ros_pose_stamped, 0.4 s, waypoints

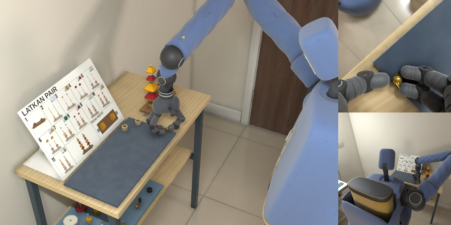R 658 -99 772, 0 0 -100, 71 71 1, 16, tips 0 -20 158, 15 19 160, -15 18 160. Base. Camera -3 1176 1945, 36 -71 -60, -89 -46 1
pose: {position: {x: 0.6580, y: -0.0991, z: 0.7720}, orientation: {x: 0.382, y: 0.924, z: 0.003, w: 0.000}}
gripper: {position: 0.0158}
thumb: {thumb_x: 0.0000, thumb_y: -0.0197, thumb_z: 0.1584}
index: {index_x: 0.0152, index_y: 0.0189, index_z: 0.1598}
middle: {middle_x: -0.0152, middle_y: 0.0183, middle_z: 0.1598}
base: {forward: 0.0000, left: 0.0000, turn_left: 0.000}

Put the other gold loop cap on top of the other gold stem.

pose: {position: {x: 0.6581, y: -0.0997, z: 0.7716}, orientation: {x: 0.383, y: 0.924, z: 0.003, w: 0.000}}
gripper: {position: 0.0063}
thumb: {thumb_x: 0.0000, thumb_y: -0.0157, thumb_z: 0.1584}
index: {index_x: 0.0152, index_y: 0.0139, index_z: 0.1598}
middle: {middle_x: -0.0152, middle_y: 0.0133, middle_z: 0.1598}
